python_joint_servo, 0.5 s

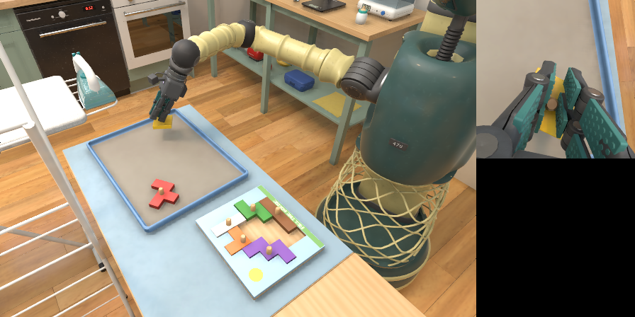R joints 148 83 46 106 75 83 53, 685 -668 100, 43 -27 -86, -54 -84 0, 13. Torso joints 393. Base. Camera 1201 143 732, -56 -49 -67, -66 75 0
arm.servo_j([2.592, 1.453, 0.795, 1.859, 1.307, 1.455, 0.926])
arm.gripper.move(0.013)
torso.move(0.393)
base.move(0.000, 0.000, 0.000)

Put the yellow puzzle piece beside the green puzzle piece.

arm.servo_j([2.517, 1.317, 0.852, 1.948, 1.393, 1.392, 1.011])
arm.gripper.move(0.000)
